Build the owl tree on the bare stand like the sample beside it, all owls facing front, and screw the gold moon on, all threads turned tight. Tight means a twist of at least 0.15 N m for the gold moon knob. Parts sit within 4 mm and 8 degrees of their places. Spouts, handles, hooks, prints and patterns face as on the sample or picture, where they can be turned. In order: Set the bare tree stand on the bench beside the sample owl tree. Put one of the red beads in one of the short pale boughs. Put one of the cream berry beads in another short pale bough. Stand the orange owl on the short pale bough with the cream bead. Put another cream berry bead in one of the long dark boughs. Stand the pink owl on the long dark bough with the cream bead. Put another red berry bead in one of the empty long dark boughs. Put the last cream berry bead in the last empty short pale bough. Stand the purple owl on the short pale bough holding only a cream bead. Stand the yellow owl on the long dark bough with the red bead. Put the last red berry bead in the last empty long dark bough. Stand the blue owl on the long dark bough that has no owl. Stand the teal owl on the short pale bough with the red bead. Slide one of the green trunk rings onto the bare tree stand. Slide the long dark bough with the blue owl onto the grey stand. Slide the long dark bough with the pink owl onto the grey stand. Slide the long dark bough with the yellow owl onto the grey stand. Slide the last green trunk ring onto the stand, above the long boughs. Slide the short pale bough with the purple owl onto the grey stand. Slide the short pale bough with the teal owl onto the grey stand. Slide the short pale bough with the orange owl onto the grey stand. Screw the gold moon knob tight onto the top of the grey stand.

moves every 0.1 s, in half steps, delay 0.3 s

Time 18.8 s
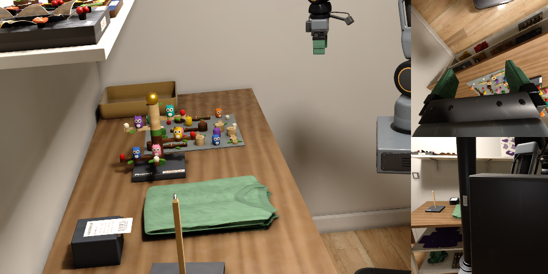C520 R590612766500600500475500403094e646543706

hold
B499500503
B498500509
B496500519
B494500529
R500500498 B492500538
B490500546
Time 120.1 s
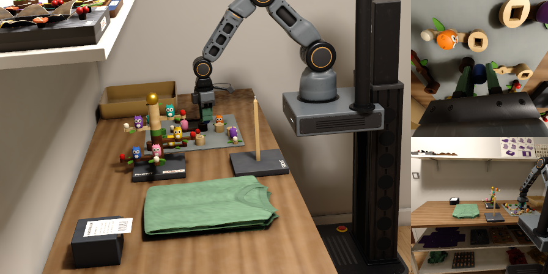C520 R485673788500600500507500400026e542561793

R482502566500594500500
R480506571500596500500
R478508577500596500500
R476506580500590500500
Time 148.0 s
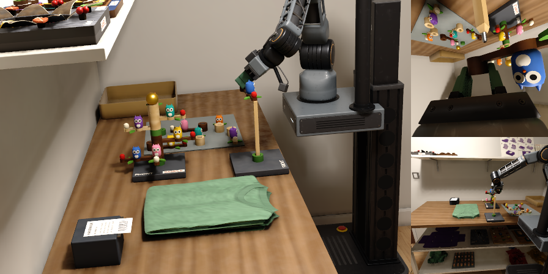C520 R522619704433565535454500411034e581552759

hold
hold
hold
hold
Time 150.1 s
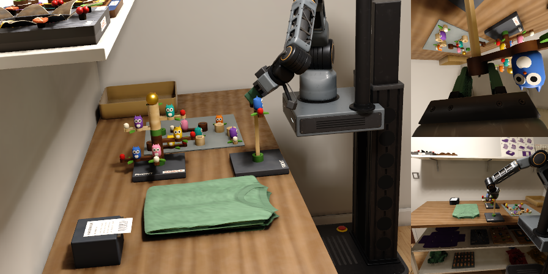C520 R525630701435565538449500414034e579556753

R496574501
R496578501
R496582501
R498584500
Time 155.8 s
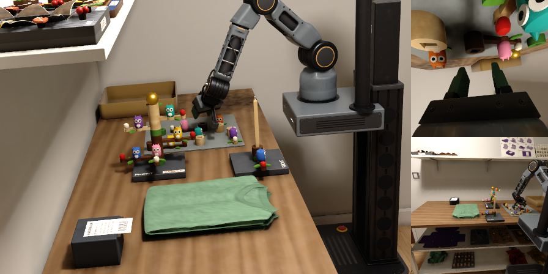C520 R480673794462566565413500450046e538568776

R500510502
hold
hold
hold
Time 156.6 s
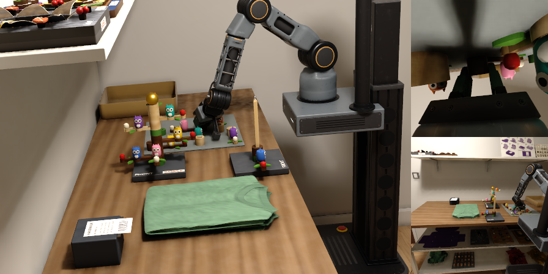C520 R480681795461566565414500448034e535572775

R499394496491478494500
R497386494481460487500
R501396494478454480500
R502416491480452477500
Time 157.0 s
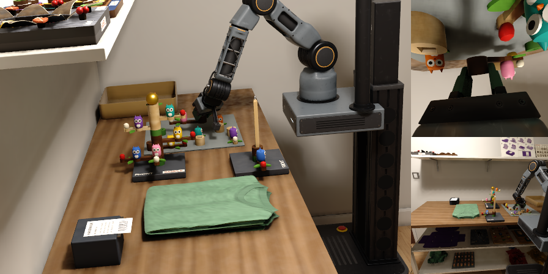C520 R480666794458568560419500442034e545561780

R501432486484454479500
R503442481487458482500
R507450472489460482500
R514454463492456481500
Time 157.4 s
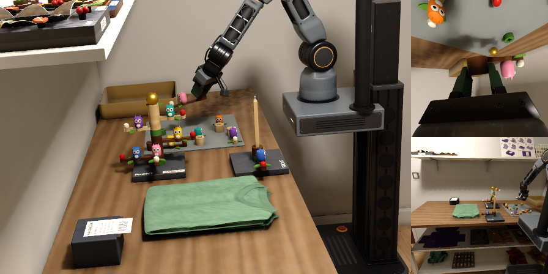C520 R480646792454583532444500417034e565548789

R521456449494446481500
R527458434495436483500
R532458417498424488500
R538460406499412496500
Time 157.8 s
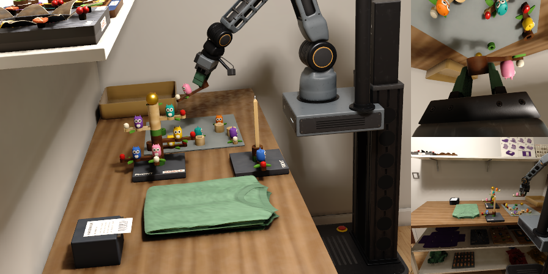C520 R483637786457589514469501405034e572545792

R541460403499408504500
R540462405494410511500
R536466410489416516500
R537470414485420517500
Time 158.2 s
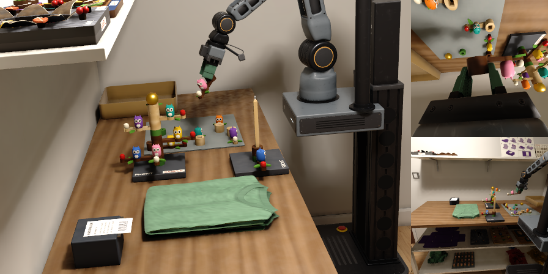C520 R491626765462591486536500407034e583543793

R541474411481420516500
R546480406476418515500
R553488399474414511500
R558496396472412505500
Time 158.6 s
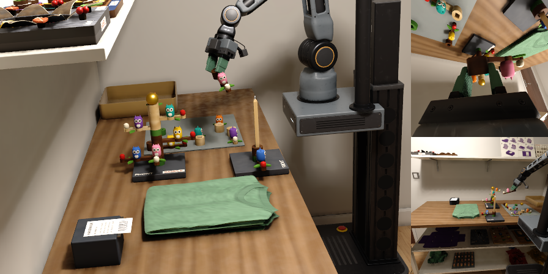C520 R499619746469584454583500444034e588543794

R567502390476408500500
R571508389481410497500
R575510387487416496500
R572512393491428496500
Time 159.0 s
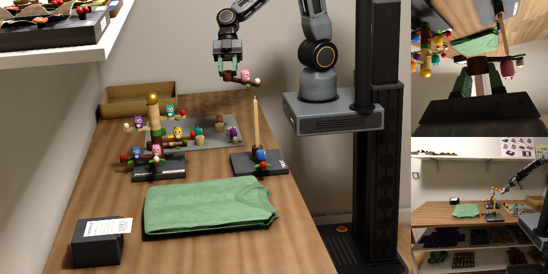C520 R512617723504571430600500506034e579544789

R558510418495448497500
R539508444500468498500
R521506472500484498500
hold
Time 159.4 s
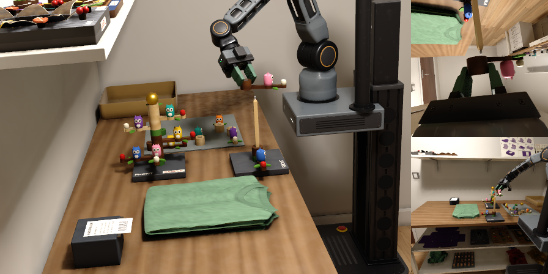C520 R526619701541566437583501556034e567549777

hold
hold
hold
hold
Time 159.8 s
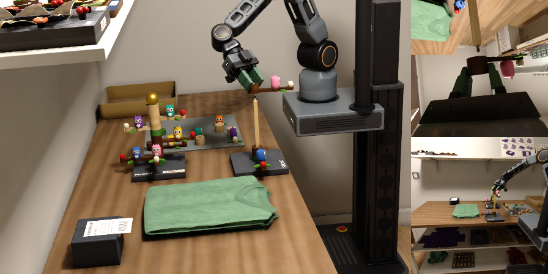C520 R529619697546565440579501561034e566550775

hold
R504506501
R508514501
R508514501
R502514500
R500518500
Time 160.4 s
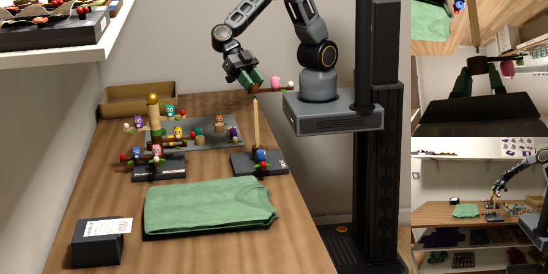C520 R529620698546565440579500561034e566550775

R500522500
R500524500
R500524500
R500522500
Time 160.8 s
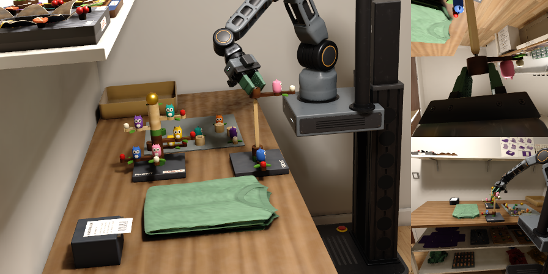C520 R530624697546565440579500561034e565551774

R500522502502500500500
R500516502
R500510502
hold
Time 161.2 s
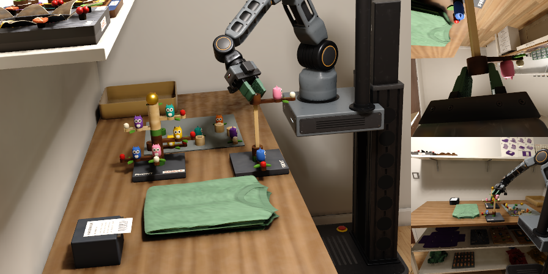C520 R530630697546565440579500561034e563552772

hold
hold
R500526502
R500556502
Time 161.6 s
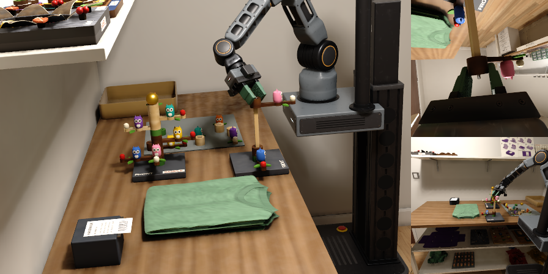C520 R530631697546566440579500561034e562552772

R500576502
R498582502
R498586500
R500586502
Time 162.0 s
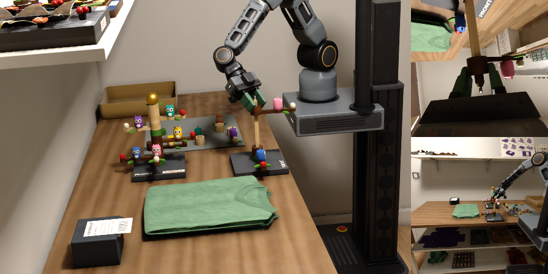C520 R530639697546566441579500561034e560554770

R500574502
R500558502
R498538502
R500522502
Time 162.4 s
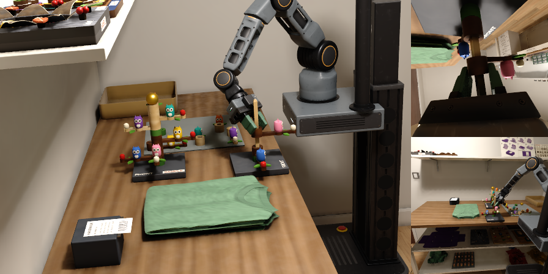C520 R530660697547566441579500561034e550563763

R498510502
hold
hold
R500504500
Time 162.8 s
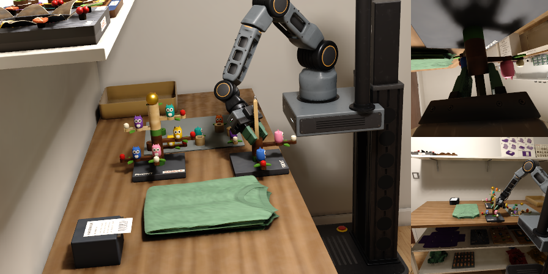C520 R530665697547565440579500561034e548566761

R500504500500500500512
hold
hold
hold
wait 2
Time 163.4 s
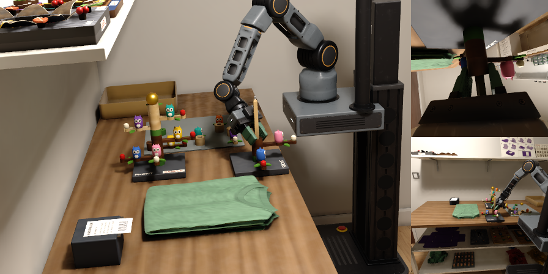C520 R530665698547565440579500561040e548567761

hold
hold
R484478521500506500500
R466456547500514500500
R451458574500522500500
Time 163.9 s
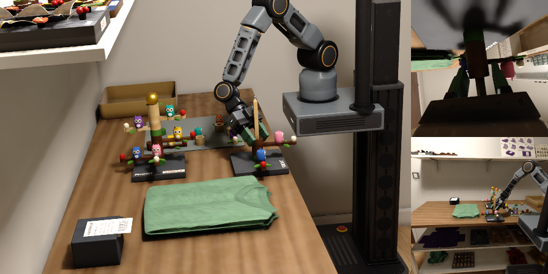C520 R530666698547565440579500561046e548567761

R441474588500526500500
R434490595500530500500
R435502599500534500500
R433510600500538500500
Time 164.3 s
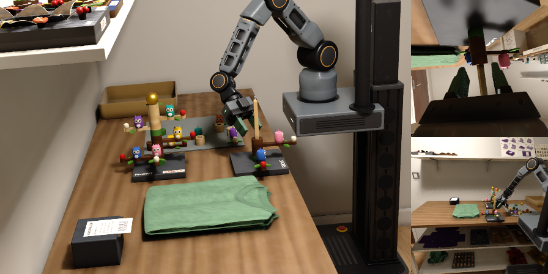C520 R523659707540565436585500553046e549561768

R430516594502538500500
R418518586502540500500
R409518578500542500500
R396520566500542500500
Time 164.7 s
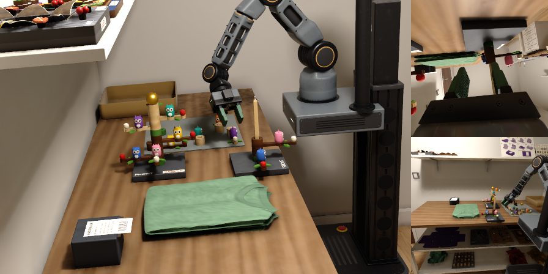C520 R509658728523565428595500530046e547559781

R389520549502542500500
R382518534502542500500
R378516520500540502500
R376516509500538502500
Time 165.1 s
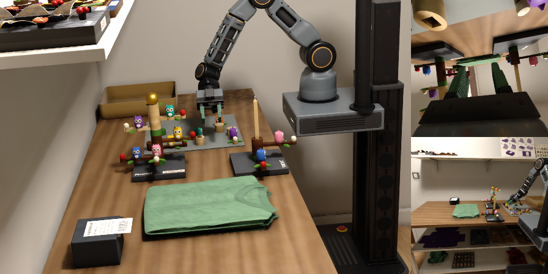C520 R486663746497565424600499496046e538564791

R376516500500536500500
R377516496500532500500
R383514493500526502500
R405512493500520502500
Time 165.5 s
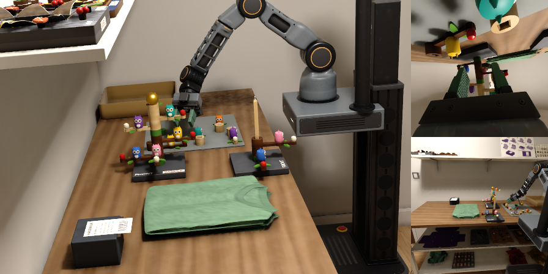C520 R459666750476566429595500467046e530574791

R436508495500514500500
R469504498
R489502498
hold
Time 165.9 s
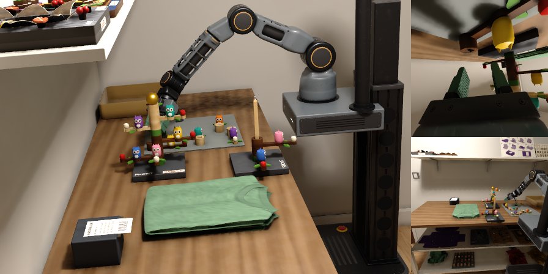C520 R437669750464566434587500452046e522586789

hold
R500500498
hold
hold
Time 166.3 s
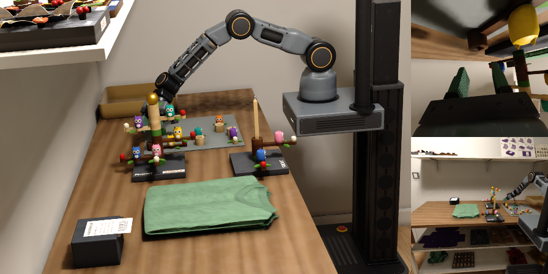C520 R435669750463566435587500450046e522587789

hold
R501528496
R505554493
R503556493500498500500
R500538498500498500479
